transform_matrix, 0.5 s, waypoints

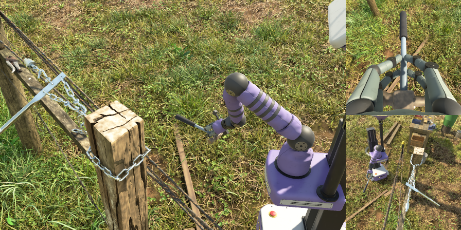R 453 -309 666, 57 -45 -69, -62 -79 0, 3, tips 18 -10 146, 18 10 147, -18 13 143, -18 -13 143. Camera 468 1170 1917, 10 -78 -61, -99 -11 -1
matrix: 0.547 -0.617 0.566 0.453 -0.426 -0.787 -0.446 -0.309 0.721 0.003 -0.693 0.666; gripper: 0.003; thumb: 0.018 -0.010 0.146; index: 0.018 0.010 0.147; middle: -0.018 0.013 0.143; ring: -0.018 -0.013 0.143

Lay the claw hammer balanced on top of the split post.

matrix: 0.547 -0.616 0.567 0.453 -0.426 -0.788 -0.445 -0.308 0.721 0.002 -0.693 0.718; gripper: 0.004; index: 0.018 0.009 0.147; middle: -0.018 -0.002 0.136; ring: -0.018 0.003 0.136
